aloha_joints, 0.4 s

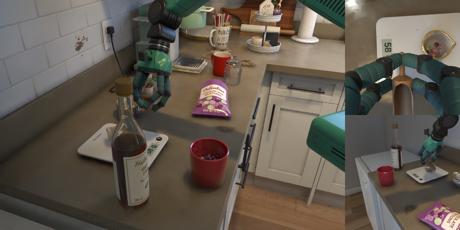R joints -34 56 71 34 62 -26, 479 436 1039, -33 37 -87, 74 67 1, 0, tips 18 -6 145, 18 6 144, -18 18 146, -18 -18 146. Torso joints 927. Camera -212 669 1419, 79 -36 -49, -41 -91 0
[-0.601, 0.972, 1.232, 0.587, 1.087, -0.461, 0.00, 0.018, -0.006, 0.145, 0.018, 0.006, 0.144, -0.018, 0.018, 0.146, -0.018, -0.018, 0.146, 0.927]

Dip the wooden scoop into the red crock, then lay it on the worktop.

[-0.610, 0.936, 1.293, 0.492, 1.023, -0.417, 0.00, 0.018, 0.000, 0.142, 0.018, -0.004, 0.139, -0.018, 0.003, 0.140, -0.018, -0.002, 0.140, 0.927]
